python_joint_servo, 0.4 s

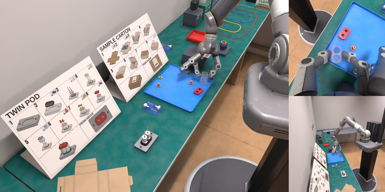R joints 76 59 20 96 -24 66 -86, 318 -346 51, -5 52 -85, 98 18 5, 29, tips 0 -28 176, 30 123 158, 0 24 178, -30 123 158. Torso joints 817. Camera 289 750 880, 23 -69 -68, -95 -31 -1
arm.servo_j([1.328, 1.038, 0.344, 1.673, -0.420, 1.147, -1.499])
arm.gripper.move(0.029)
arm.move_thumb(0.000, -0.028, 0.176)
arm.move_index(0.030, 0.123, 0.158)
arm.move_middle(0.000, 0.024, 0.178)
arm.move_ring(-0.030, 0.123, 0.158)
torso.move(0.817)

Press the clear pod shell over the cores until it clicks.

arm.servo_j([1.328, 1.034, 0.344, 1.675, -0.420, 1.149, -1.499])
arm.gripper.move(0.013)
arm.move_thumb(0.000, -0.021, 0.174)
arm.move_index(0.030, 0.110, 0.168)
arm.move_middle(0.000, 0.015, 0.175)
arm.move_ring(-0.030, 0.110, 0.169)
